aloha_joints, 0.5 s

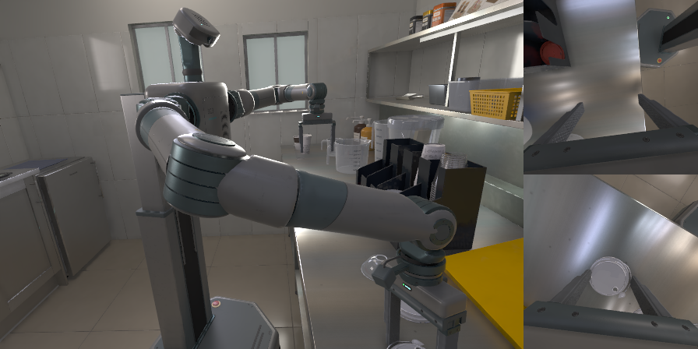R joints 84 52 -103 78 -95 71 -6, 672 -457 19, 4 -7 -100, -57 82 -8, 93. L joints 104 80 -99 130 -85 92 -26, 417 420 197, 0 0 -100, -97 -24 0, 128. Torso joints 755. Base. Camera 543 -890 494, -28 91 -30, 96 27 -6
[1.822, 1.400, -1.731, 2.278, -1.486, 1.611, -0.449, 1.00, 1.470, 0.903, -1.802, 1.366, -1.652, 1.247, -0.111, 0.73, 0.755, 0.000, 0.000, 0.000]

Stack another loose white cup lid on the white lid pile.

[1.824, 1.400, -1.730, 2.276, -1.483, 1.614, -0.450, 1.00, 1.583, 0.885, -1.806, 1.519, -1.634, 1.339, -0.048, 0.71, 0.754, 0.000, 0.000, 0.000]
